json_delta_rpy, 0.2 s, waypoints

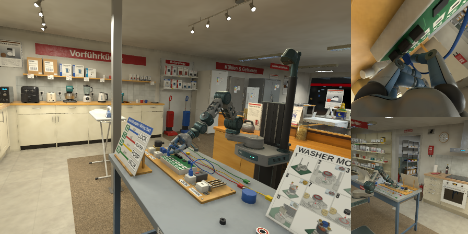R 747 -50 74, 85 3 -52, 52 2 85, 0, tips 0 25 125, 16 0 154, 0 -17 91, -17 0 155. Base. Camera 1295 1004 467, -47 -87 -15, -88 47 5

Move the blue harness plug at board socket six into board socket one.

{"arm": {"position": {"x": 1.3, "y": -0.3, "z": -10.2}, "rotation": {"roll": 0.0, "pitch": 0.8, "yaw": 0.0}, "thumb": {"thumb_x": 0.0, "thumb_y": 4.8, "thumb_z": -5.5}, "index": {"index_x": -18.1, "index_y": 0.0, "index_z": -10.5}, "middle": {"middle_x": 0.0, "middle_y": -5.2, "middle_z": 1.0}, "ring": {"ring_x": 18.7, "ring_y": 0.0, "ring_z": -10.7}}, "base": {"forward": 0.1, "left": 0.0, "turn_left": 0.0}}
